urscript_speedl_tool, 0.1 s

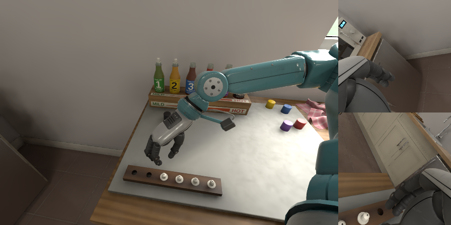R -12 351 244, -9 99 -4, -90 -10 -42, 23, tips 15 28 124, 24 66 125, 7 66 125. L -486 124 -90, 0 100 0, 58 0 -81, 96, tips 15 12 123, 21 -106 124, 4 -106 125. Base. Head -36 39. Camera 447, 0 63 78, 100 0 0

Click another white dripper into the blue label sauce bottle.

speedl(in_tool([0.040, 0.023, 0.068, 0.01, 0.01, -0.21]), a=5) # right
rq_move(194) # right
set_thumb([0.000, 0.000, 0.000]) # right
set_index([0.000, 0.000, 0.000]) # right
set_middle([0.000, 0.000, 0.000]) # right
speedl(in_tool([0.000, 0.000, 0.000, 0.00, 0.00, 0.00]), a=5) # left
rq_move(0) # left
set_thumb([0.000, 0.000, 0.000]) # left
set_index([0.000, 0.000, 0.000]) # left
set_middle([0.000, 0.000, 0.000]) # left
set_base([0.000, 0.000, 0.00])
set_head([0.00, 0.00])
